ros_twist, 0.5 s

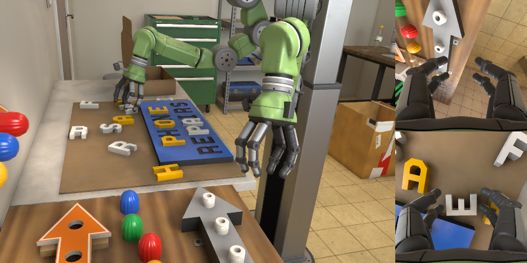R 521 -171 858, 34 13 -93, 35 -94 0, 74, tips 18 -45 147, 18 45 147, -18 45 147, -18 -45 147. L 306 561 962, 18 31 -93, -95 -20 -25, 50, tips 18 33 147, 18 -33 147, -18 -33 147, -18 33 146. Base. Camera 610 1105 1292, -26 -88 -39, -96 26 6

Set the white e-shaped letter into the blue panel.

right_twist: {linear: {x: 0.000, y: 0.000, z: -0.012}, angular: {x: 0.00, y: 0.00, z: 0.00}}
right_gripper: {position: 0.052}
right_thumb: {thumb_x: 0.000, thumb_y: 0.023, thumb_z: -0.002}
right_index: {index_x: 0.000, index_y: -0.030, index_z: -0.002}
right_middle: {middle_x: 0.000, middle_y: -0.030, middle_z: -0.002}
right_ring: {ring_x: 0.000, ring_y: 0.029, ring_z: -0.002}
left_twist: {linear: {x: 0.000, y: 0.000, z: 0.000}, angular: {x: 0.00, y: 0.00, z: 0.00}}
left_gripper: {position: 0.051}
left_thumb: {thumb_x: 0.000, thumb_y: 0.000, thumb_z: 0.000}
left_index: {index_x: 0.000, index_y: 0.000, index_z: 0.000}
left_middle: {middle_x: 0.000, middle_y: 0.000, middle_z: 0.000}
left_ring: {ring_x: 0.000, ring_y: 0.000, ring_z: 0.000}
cmd_vel: {linear: {x: 0.000, y: 0.000}, angular: {z: 0.000}}
